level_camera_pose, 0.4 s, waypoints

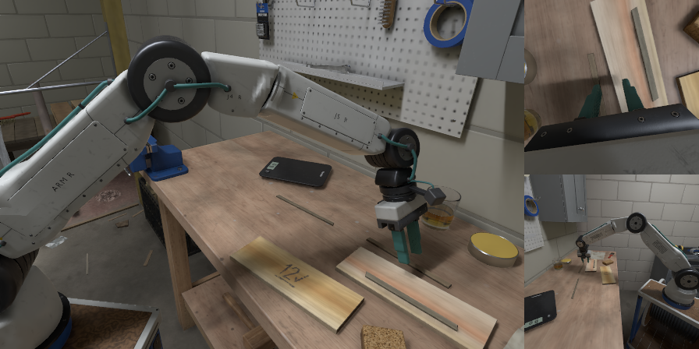R 307 450 530, 24 92 -30, -78 0 -63, 38. Camera 509, 0 45 89, 100 0 0
R577612383524592470422500437038

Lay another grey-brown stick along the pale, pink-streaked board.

R581619392524592469420500440038
